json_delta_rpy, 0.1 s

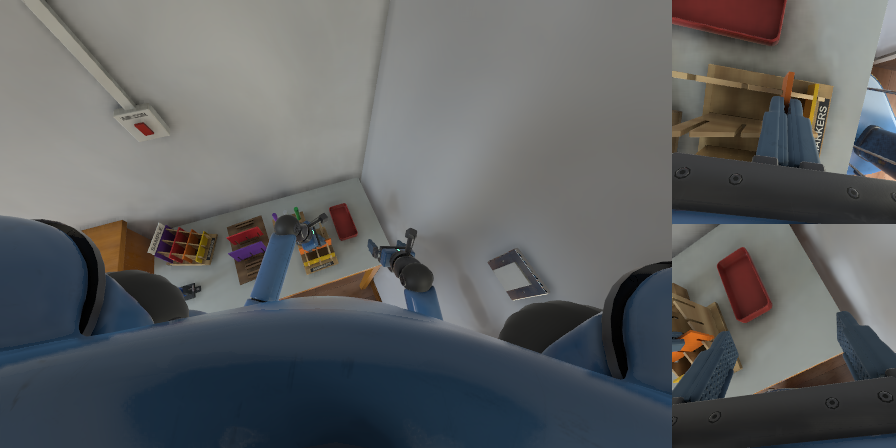R 377 -143 203, 66 19 -73, 10 -98 -16, 94. L 406 84 115, 17 -39 -91, -91 -41 0, 4. Base. Camera 92 5 924, 44 3 -90, 7 -100 0

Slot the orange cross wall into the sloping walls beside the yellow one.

{"left": {"position": {"x": 0.0, "y": 0.1, "z": -2.0}, "grip": 0.00}}
